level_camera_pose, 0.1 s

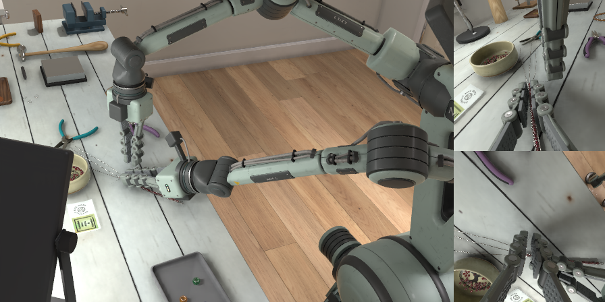R -157 745 976, 0 100 0, 84 0 -54, 8. L -153 762 923, -79 42 45, 50 0 87, 6. Camera 781, 4 59 80, 100 -7 0
R461686494500600500584500446008 L462691481421542545550500587006

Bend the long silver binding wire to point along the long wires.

R461689493500600500584500446009 L461690481421542545550500587000
